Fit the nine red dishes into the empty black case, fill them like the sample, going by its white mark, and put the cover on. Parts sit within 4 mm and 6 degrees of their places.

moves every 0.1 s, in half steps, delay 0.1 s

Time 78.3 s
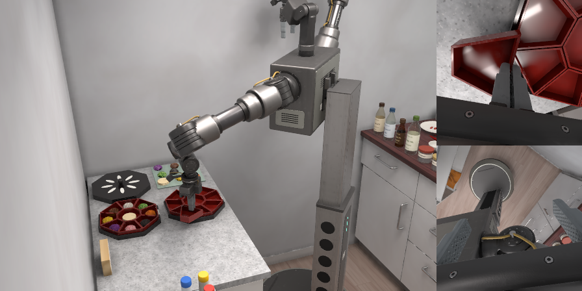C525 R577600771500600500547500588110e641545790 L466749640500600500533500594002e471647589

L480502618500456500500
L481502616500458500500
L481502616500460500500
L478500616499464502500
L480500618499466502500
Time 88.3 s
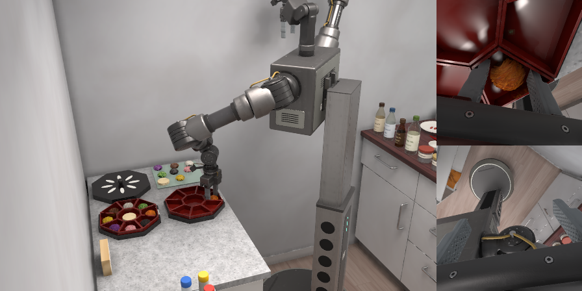C525 R578600772500600500547500588110e641545791 L485762679500600499551501586050e463662631

hold
hold
hold
L500488500e494488500
L500474500e492480501
L499462502e489472498
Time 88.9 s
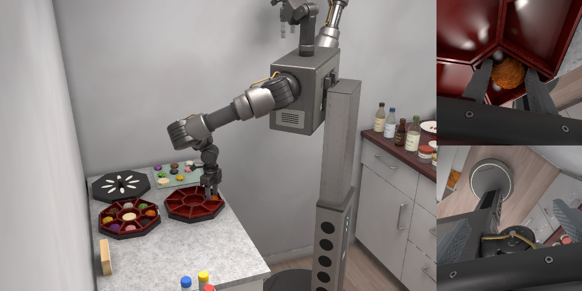C525 R578600772500600500547500588110e641545791 L485760679500600499551501586045e463661631

L498452499
L494440492
L487430481500502500500
L475422462500506500500
L465416446500508500500
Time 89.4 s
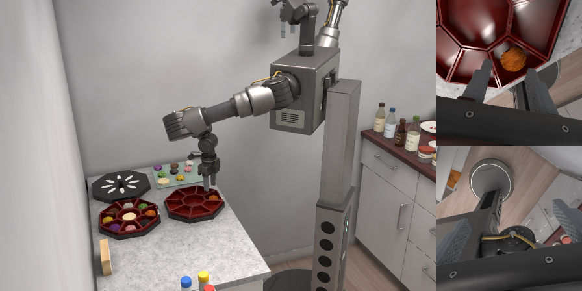C525 R578600772500600500547500588110e641545791 L483745677499600500552500586045e460652628

L459414438500506500500e493412425
L459418438498506499500e500410431
L467434450e506434441
L475450462498504499500e509458450
L487472481e505476476
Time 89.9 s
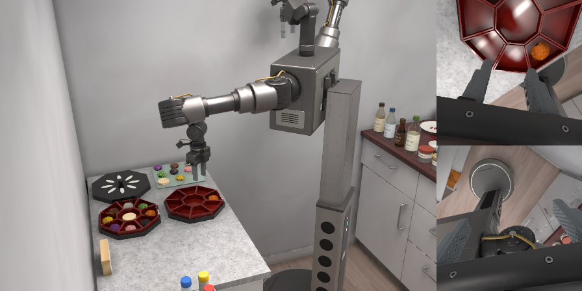C525 R578600771500600500547500588110e641545791 L473724662500600500556500583045e459632610

hold
hold
hold
L498500499 B500500499
B500500491
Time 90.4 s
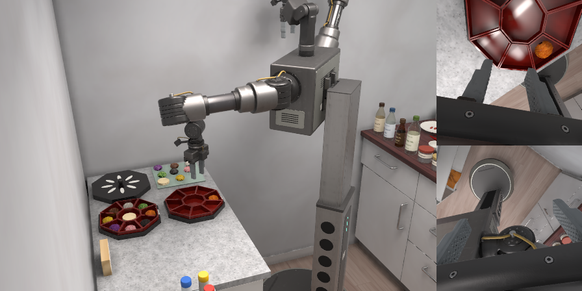C525 R578600772500600500547500588110e641545790 L472722660500600500557500582045e460629607

L500500500 B500500478
B500500462
R505500504 B500500449
L500498506 B500500439
B500500433
